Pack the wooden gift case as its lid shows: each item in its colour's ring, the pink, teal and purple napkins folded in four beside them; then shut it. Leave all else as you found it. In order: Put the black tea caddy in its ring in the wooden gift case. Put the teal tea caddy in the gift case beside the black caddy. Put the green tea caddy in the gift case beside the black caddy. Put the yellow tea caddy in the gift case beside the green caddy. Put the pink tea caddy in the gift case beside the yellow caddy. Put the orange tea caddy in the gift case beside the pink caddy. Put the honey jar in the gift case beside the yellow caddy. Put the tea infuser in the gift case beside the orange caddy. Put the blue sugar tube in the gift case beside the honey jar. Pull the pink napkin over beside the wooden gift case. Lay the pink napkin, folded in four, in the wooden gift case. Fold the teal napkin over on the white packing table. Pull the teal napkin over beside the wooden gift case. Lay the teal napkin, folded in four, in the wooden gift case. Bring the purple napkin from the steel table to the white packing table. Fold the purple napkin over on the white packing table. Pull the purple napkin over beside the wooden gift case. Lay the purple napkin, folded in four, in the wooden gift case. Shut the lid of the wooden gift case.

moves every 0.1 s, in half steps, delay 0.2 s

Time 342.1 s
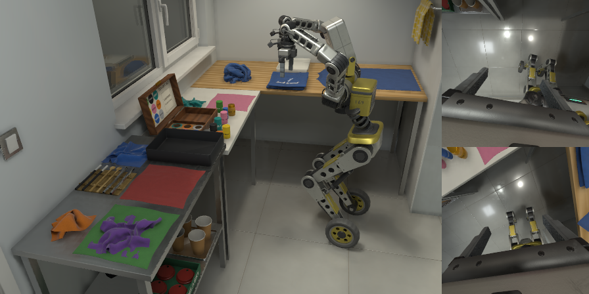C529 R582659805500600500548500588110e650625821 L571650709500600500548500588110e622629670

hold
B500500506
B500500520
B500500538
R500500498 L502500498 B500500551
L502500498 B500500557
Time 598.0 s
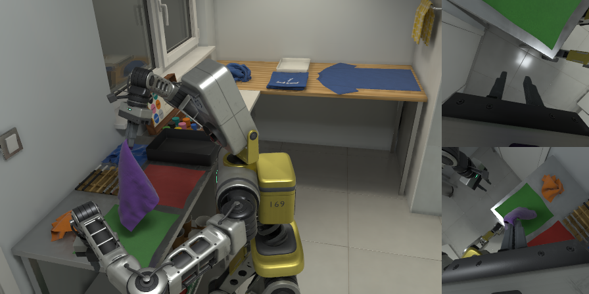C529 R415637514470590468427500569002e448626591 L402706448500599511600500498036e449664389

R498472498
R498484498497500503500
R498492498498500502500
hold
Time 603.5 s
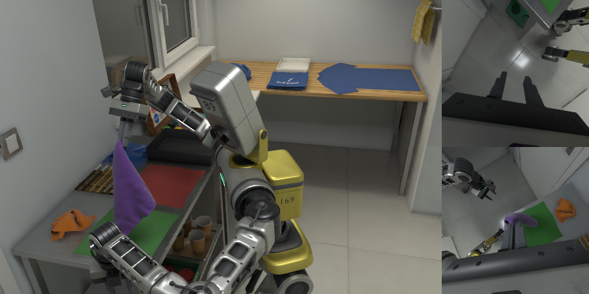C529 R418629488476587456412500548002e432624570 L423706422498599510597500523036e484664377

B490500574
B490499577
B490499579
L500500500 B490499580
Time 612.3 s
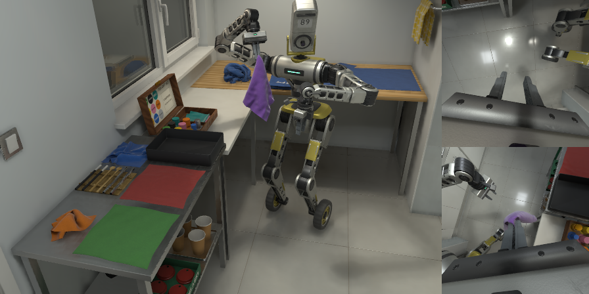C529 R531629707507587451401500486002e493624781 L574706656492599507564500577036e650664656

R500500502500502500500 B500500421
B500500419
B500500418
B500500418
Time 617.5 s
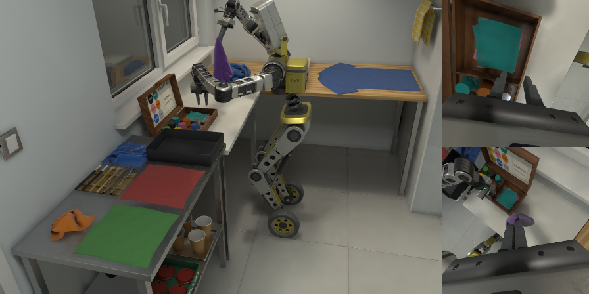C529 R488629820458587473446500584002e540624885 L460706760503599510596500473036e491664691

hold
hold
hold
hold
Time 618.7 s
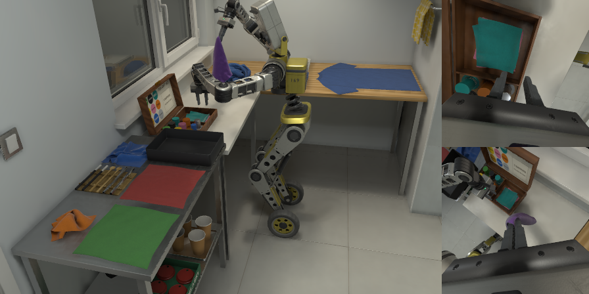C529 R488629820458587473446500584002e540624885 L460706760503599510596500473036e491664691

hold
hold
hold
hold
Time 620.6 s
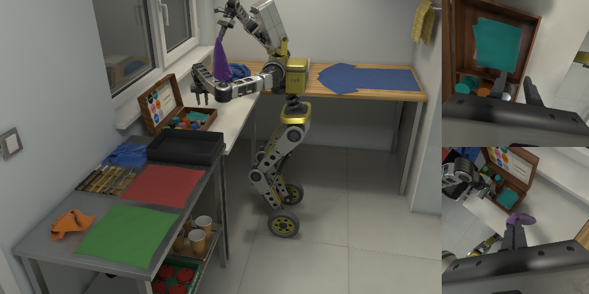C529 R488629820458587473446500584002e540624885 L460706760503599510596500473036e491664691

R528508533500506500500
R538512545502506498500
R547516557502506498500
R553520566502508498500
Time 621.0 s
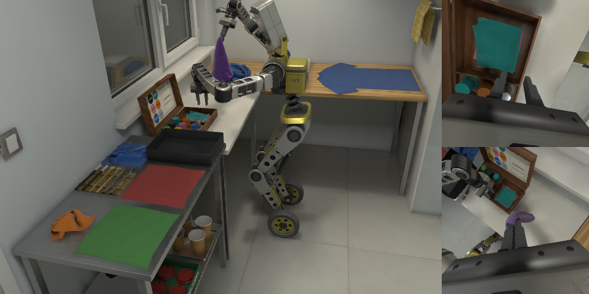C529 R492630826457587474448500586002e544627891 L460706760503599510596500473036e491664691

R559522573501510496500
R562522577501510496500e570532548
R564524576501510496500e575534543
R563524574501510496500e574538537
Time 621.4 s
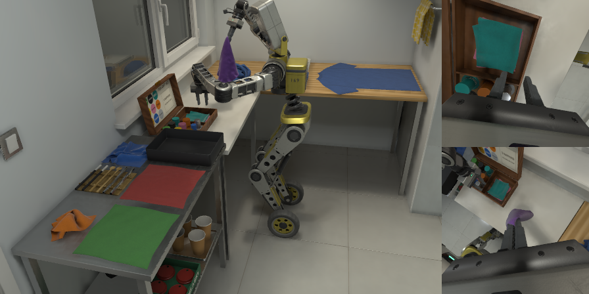C529 R504635841457588478454500589002e558634902 L460706760503599510596500473036e491664691

R558524567501508496500e568536528
R552524562503508495500
R551524556503508495500
R550524551501508496500
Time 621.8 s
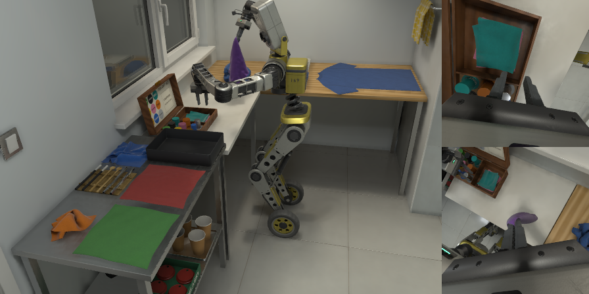C529 R518640857458589481460500592002e573642909 L460706760503599510596500473036e491664691

R549526549501508496500
R549528549503506495500
R547530545503506493500
R542532542503506493500
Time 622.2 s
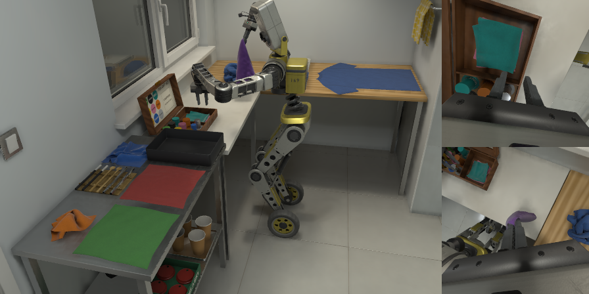C529 R529646868459590485465500594002e587650912 L460706760503599510596500473036e491664691

R533534540503506493500
R524538536503504493500
R515546530502502491500
R507552521502500491500
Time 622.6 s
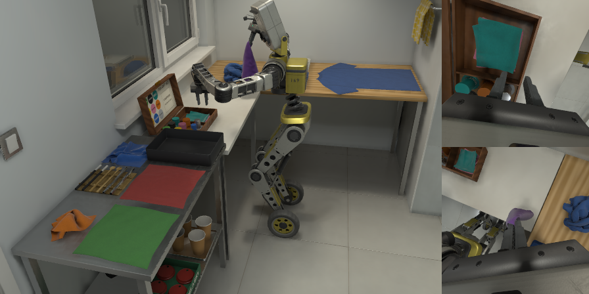C529 R537653878463592488469500595002e598657911 L460706760503599510596500473036e491664691

R488556503504500489500
R470558486506498489500
R451560474505498487500
R444558467503498487500
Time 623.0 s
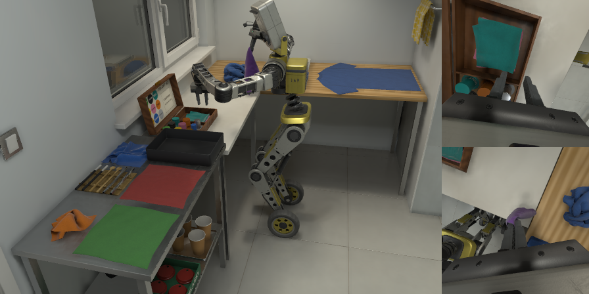C529 R537665880470595490469500595002e601659911 L460706760503599510596500473036e491664691

R443556465504498489500
R444554467504496489500
R443554465504496489500e429488503
R443554463504498491500
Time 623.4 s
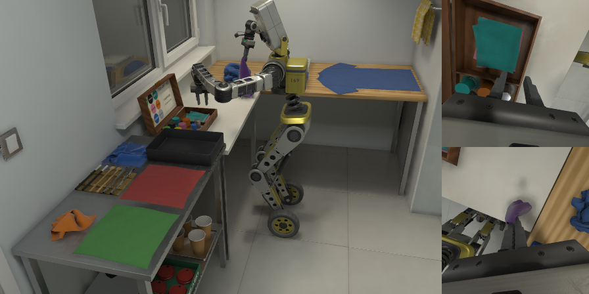C529 R525678873480598493467500594002e587657913 L460706760503599510596500473036e491664691

R443552463504498491500
R442552461504496491500
R442552459504496491500
R442550459504496491500
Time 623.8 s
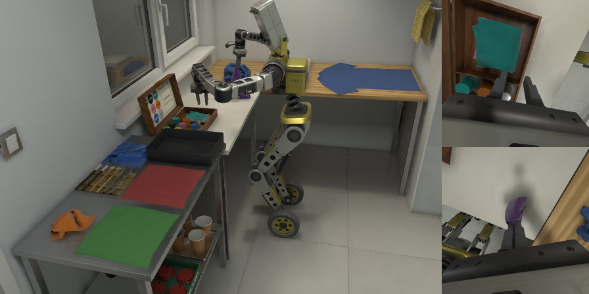C529 R512690865489599496465500594002e569656911 L460706760503599510596500473036e491665691

R441548462502496491500
R441548462502496491500
R442548461504496491500
R442546461504496491500e425506457
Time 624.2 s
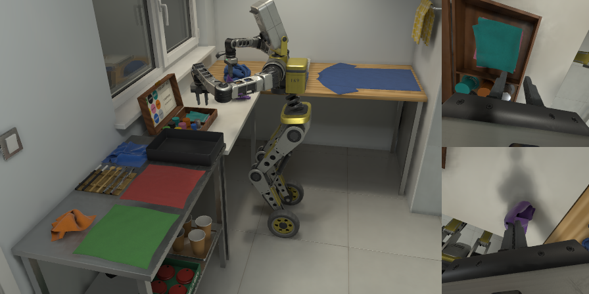C529 R499702856497600498461500592002e550658905 L460706760503599510596500473036e491665691

R445544463504496491500
R445542465504496491500
R445542465506496490500
R445540465506496490500
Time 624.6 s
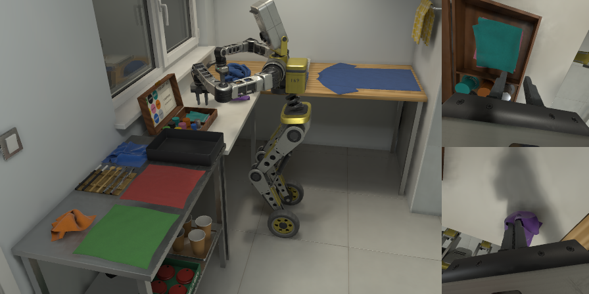C529 R486712847505600502459500591002e534660894 L460706760503599510596500473036e491665691

R447538464506496489500
R448538466504498489500
R448536468504498491500
R450534470504496491500
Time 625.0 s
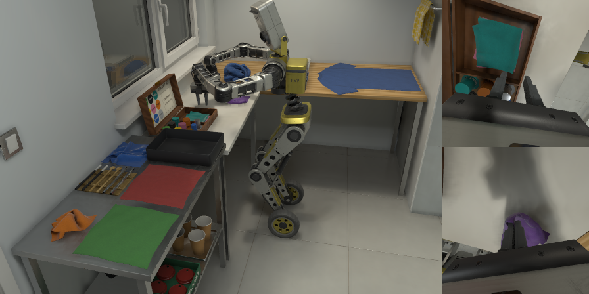C529 R474721839514599507456500590002e521664880 L460706760503599510596500473036e491665691

R455530471505496493500
R457526472505496495500
R460522478503496495500
R466516483502496498500
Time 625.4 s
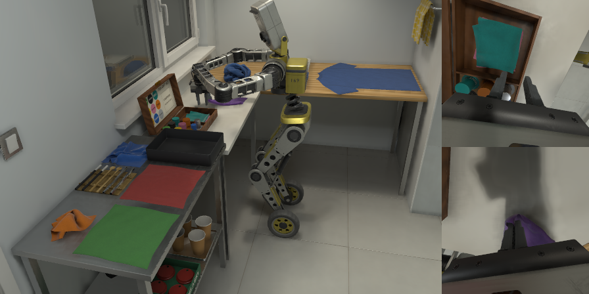C529 R464728833521597510454500589002e513668863 L460706760503599510596500473036e491665691

R481508490502496500500
R495502497
hold
hold
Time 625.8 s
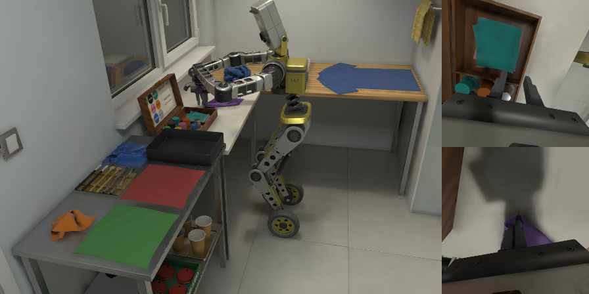C529 R458731829523597513452500588002e510670853 L460706760503599510596500473036e491665691

hold
R498498498498500500518
R498498498498500500538
R498498498
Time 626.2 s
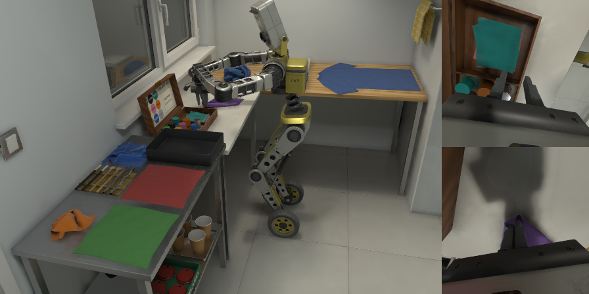C529 R458731829522597512452500588005e510670854 L460706760503599510596500473036e491665691

R498496498498500502524
R498494498499500504500
R496492499497500505500
R496484501495498507500
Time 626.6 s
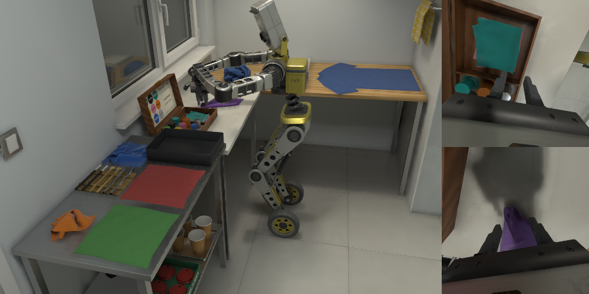C529 R458730829521597512452500587059e510669855 L460706760503599510596500473036e491665691

R497474503495494507500
R495464505496492509500
R495460507494488510497e506472529
R499460515494482510500
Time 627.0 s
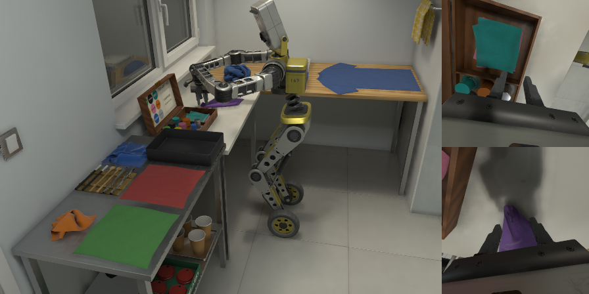C529 R457725829515599509448500586059e512666859 L460706760503599510596500473036e491665691

R501462522492478510500
R503462534492472510500
R505464544493466508496
R508466545493466508500
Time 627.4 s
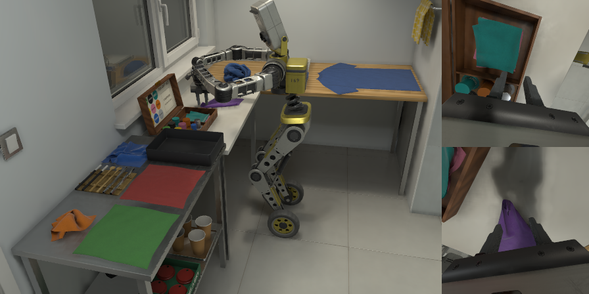C529 R457716835506600505434500575056e515661869 L460706760503599510596500473036e491665691

R509470541493468506500
R507478533495474503500
R503486522497484503500
R500492510498492500500
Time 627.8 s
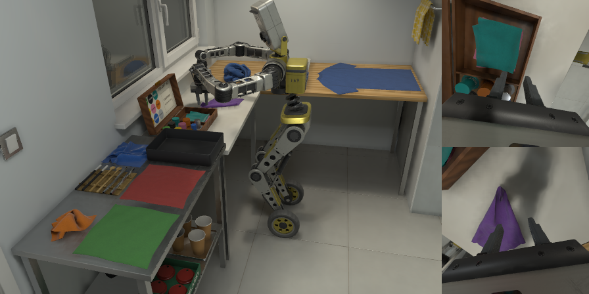C529 R458710844500600501418500558052e521659879 L460706760503599510596500473036e491665691

R501496504500498500497
R500500500500500500500
hold
hold
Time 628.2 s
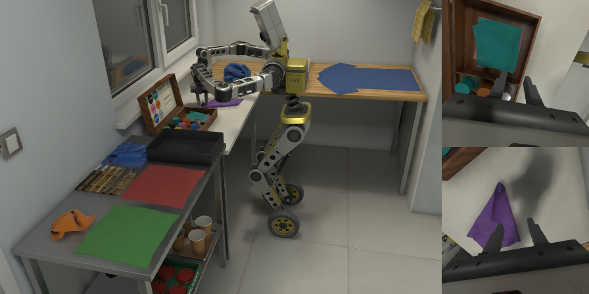C529 R458709845500600500416500555049e521659880 L460706760503599510596500473036e491665691

hold
R502500502500498500497 L504500507500498500500
R503502503500494500500 L510500518500496500500
R506504509498490500496 L519502533500494500500
R508504510496486501492 L526502544500490500500
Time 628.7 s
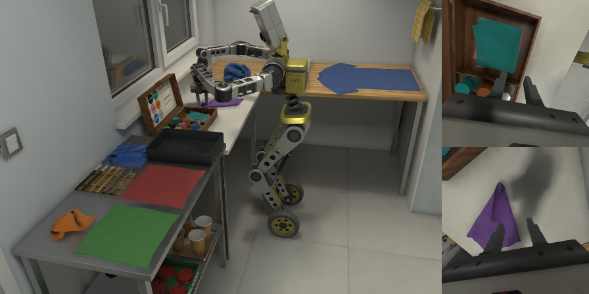C529 R459709845500600500415500553046e522659880 L461706761503599510597500475036e490665692

R513504512496480501500 L530502555500488500500
R516506515497476503496 L537504566502486500500
R516508519497474503500e520498524 L540504571502484500500
R516510519496472501497 L543504575500482500500e477496556
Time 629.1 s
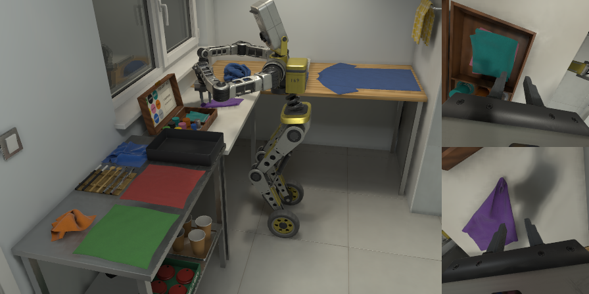C529 R461710847499600498409500542034e525660885 L467707772502599511598500482036e487665699

R518508519496468501500 L543504577500482500500
R521510520494466501496 L546504578502482500503
R521512520494466501500 L545506574502482500500
R521510520494466499496 L540506569502484500500
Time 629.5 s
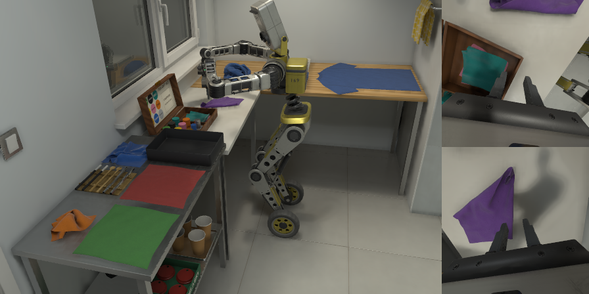C529 R465712852499600494402500520027e530661890 L476708789501599511600500496037e482665713

R520510518494464499500 L538508563502484500500
R520512518494464499496 L538510563502484500500
R520512516494466499500 L539512565502484502500
R521512514494468499497 L542514569504482501500e501502563
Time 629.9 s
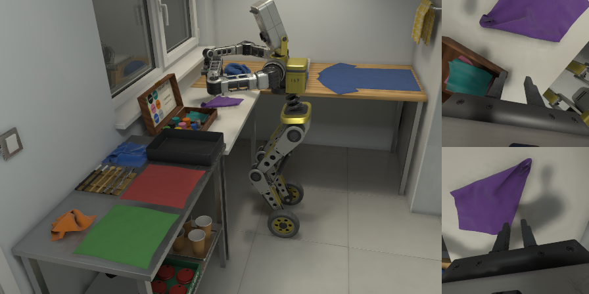C529 R469714856501599489400500493019e534663894 L485709804499599512600500509039e480666728

R521514510496468499500 L544516568504482501500e504498567
R518514506496470499500 L544520568504482501500
R518514506495472497500 L542522569504482499500
R517514504496472499495 L541522567504484501500
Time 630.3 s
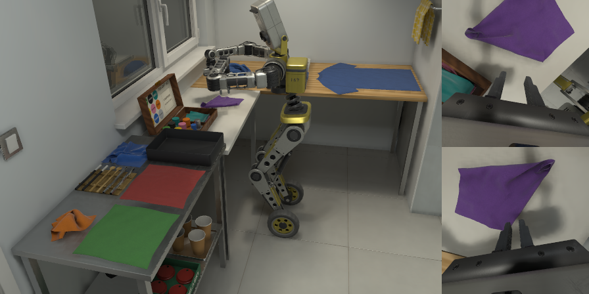C529 R474717859505599486405500468016e537666897 L494713819496599514598500522039e481667743

R521520502495470497500 L540526563504484501500
R523522501495470497500e507504505 L538526561504484501500
R523524501495470497500 L535526556502484502500
R525528501495468497500 L533526550502486502500
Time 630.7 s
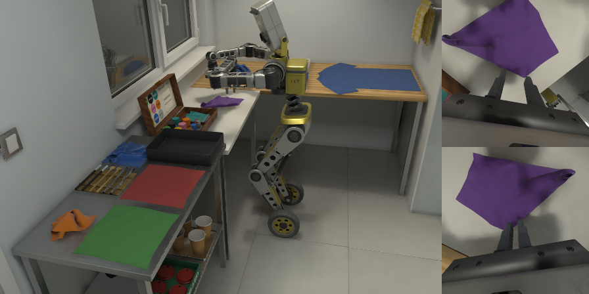C529 R478721860510598484415500448011e539668898 L503718834494599516594500535039e485669758

R527530500495468495500 L528526543502486502500
R525528501497468495496 L522526536502488500500
R524528499497470497500 L519528531502490500500
R522526497497472497500 L518530527502490500500
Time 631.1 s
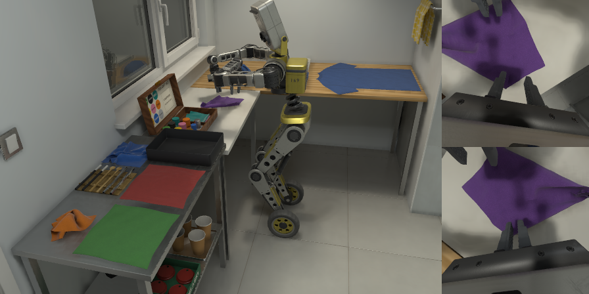C529 R484727860517597483430500429007e540670899 L510724844491598516589500545039e490672768

R522526499497474497500 L516534525500490500500
R518522498497476497495 L513536522500490500500
R516520499497480497500 L512534520500490500500
R514516499497484497500 L512530516502492500500
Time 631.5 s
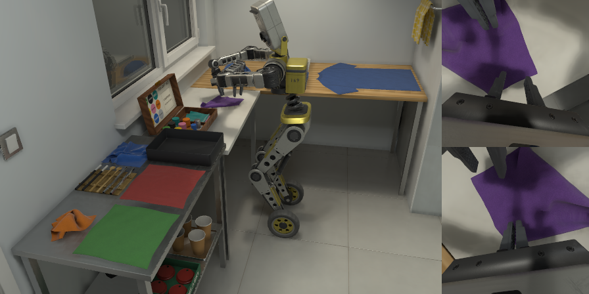C529 R489733860523596486447500415000e541673899 L514731850490598516585500552039e495676774

R510510500500488498500 L509524512502494502500
R506506501 L504516507
R502504500500496500500 L503506503500498500500
hold
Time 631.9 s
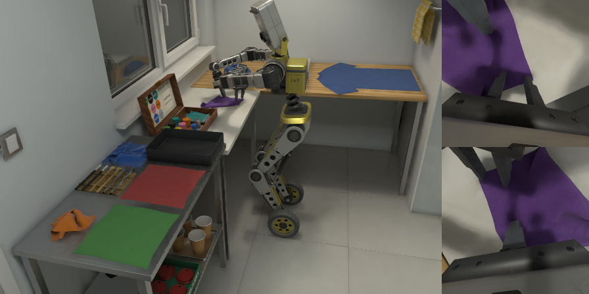C529 R491736859526596487457500410000e541674899 L516738854489598516582500557039e498679777

L500500500
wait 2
R500504500 L500502500
R500508500 L500504500
R500508500 L498504500
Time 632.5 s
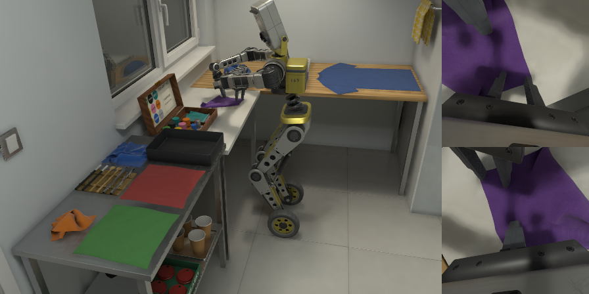C529 R491736859526596488458500409000e541674898 L516738854489598516582500557039e498679777

R500506500 L498504500
L500506500
L500506502
hold
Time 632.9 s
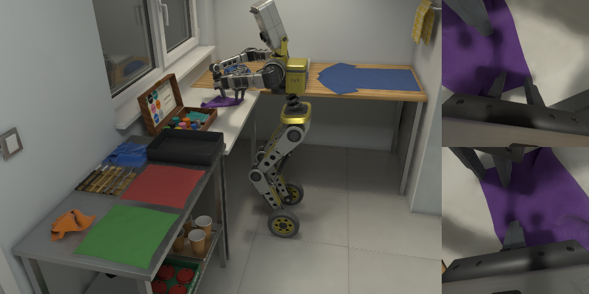C529 R491738859527596488458500409000e541675898 L516739854489598516582500557039e498680777

R500502500 L500506500
hold
hold
R497502503
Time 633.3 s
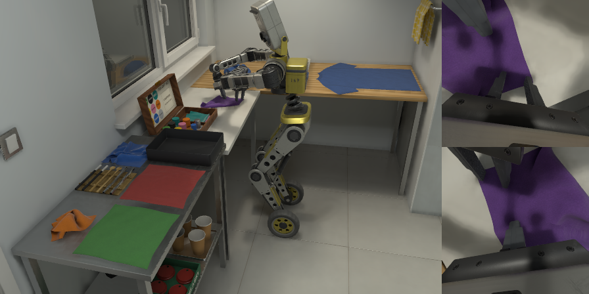C529 R491738859526596488458500409000e541675898 L516739854489598516582500557039e498680777

R491504506 L500504500
R484504510
R478502513
R473504516
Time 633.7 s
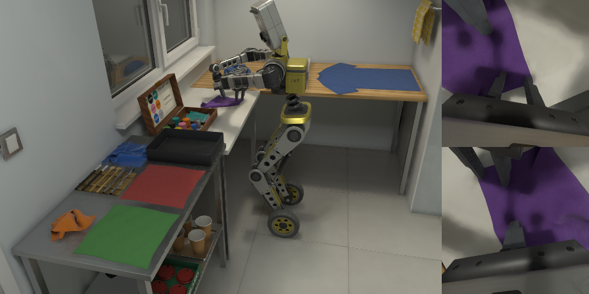C529 R490739860527596488458500409000e540676898 L516739854489598516582500557039e498680777

R469506517
R465508520
R464510522 L500506500
R466512522
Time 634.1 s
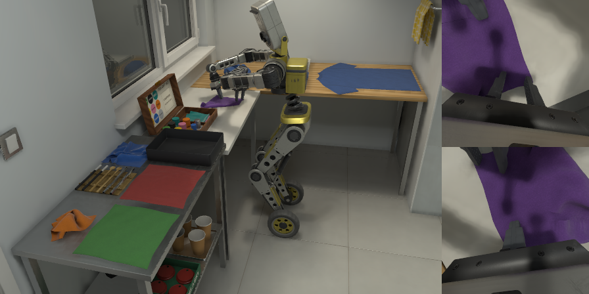C529 R484739863527596487458500409000e536676894 L516739854489598516582500557039e498680777

R466514522
R470514521
R473514518
R481514514
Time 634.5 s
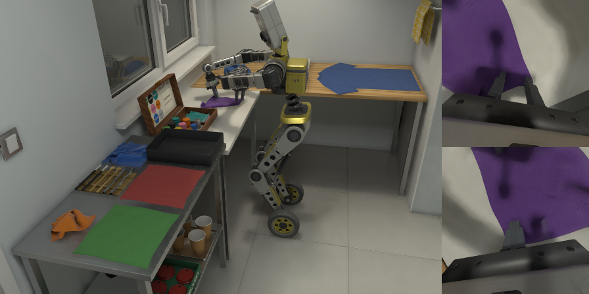C529 R477739867527595487458499409000e531676890 L516739854489598516582500557039e498680777

R488514511
R493512508
hold
hold
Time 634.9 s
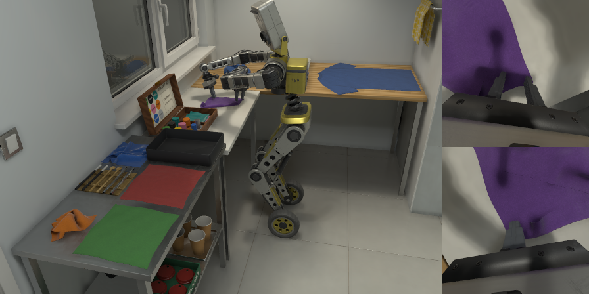C529 R473739869527595487458500409000e529676887 L516739854489598516582500557039e498680777

hold
R500506502502502500500
R502500502
R502490502
R502478500500500502510
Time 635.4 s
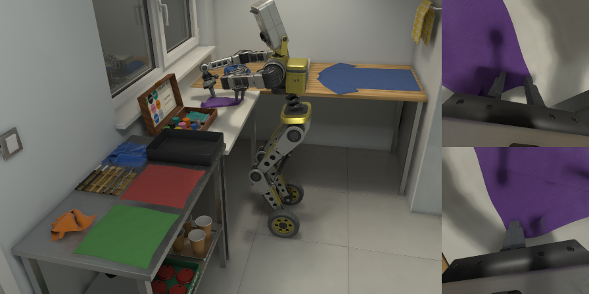C529 R473739869527595488457500410000e529676888 L516739854489598516582500557039e498680777

R500472500501500504500
R496472501503500505514
R492472502504498509500
R489468505505496511509
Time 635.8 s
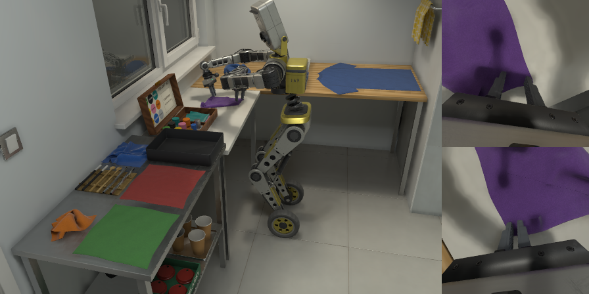C529 R473734870525596489457500410020e530673890 L516739854489598516582500557039e498680777

R487468507507496513500
R487474505506498511510
R490480502504498509500
R494486501501498506500
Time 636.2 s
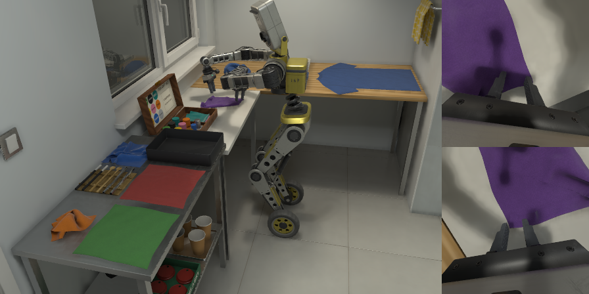C529 R471727870516598493460501409039e532670892 L516739854489598516582500557039e498680777

R496494501
R498500500500500502500
hold
hold
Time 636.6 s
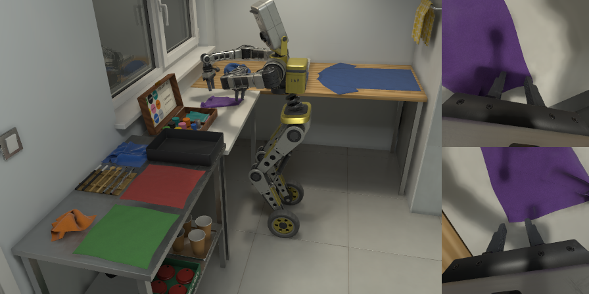C529 R469725871513599495460500408039e532669892 L516739854489598516582500557039e498680777

hold
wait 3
L500508500500502500492
hold
L500508498498500500500
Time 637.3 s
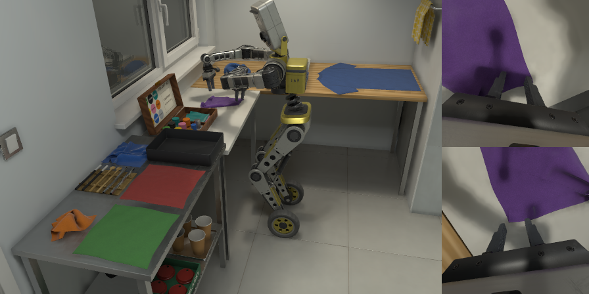C529 R470725871512599495460500408039e532669893 L516739854489598516582500557039e498680777

hold
L498508498500500500492
hold
hold
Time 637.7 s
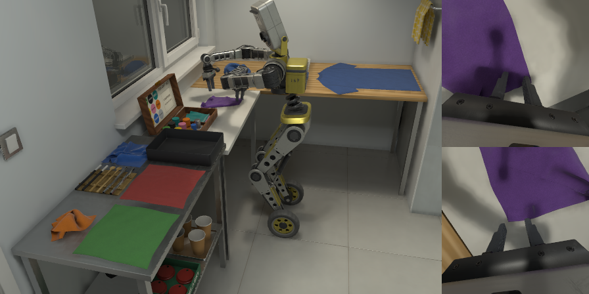C529 R470725871512599495460500408039e532669893 L516739854489598516582500557023e498680777

hold
L498510498498500500492
hold
L500508498
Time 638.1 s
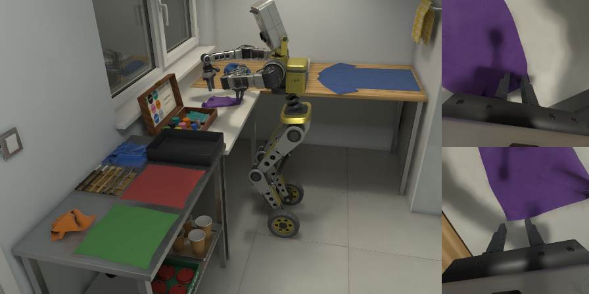C529 R470725871512599495460500408039e532669893 L516739854489598516582500557016e498680777

hold
L500508498498500500493
hold
hold
L500510498
